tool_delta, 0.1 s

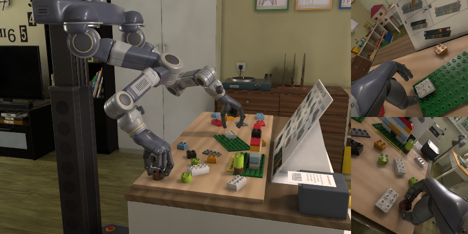R -56 419 995, 0 100 0, 97 0 -26, 28, tips 15 20 125, 24 64 126, 6 63 126, -10 40 66, -22 39 60. L 233 389 1418, 0 100 1, -98 0 -18, 43, tips 15 -17 124, 23 -75 125, 6 -76 125, -10 -41 61, -22 -40 55. Base. Camera 456, 0 24 97, 100 1 0

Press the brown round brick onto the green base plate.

R501500495500500500496t500503500i500499500m500499500r500500500l500500500 L453480498500500504501t500500500i500500499m500500500r500499503l500499503 B500500500
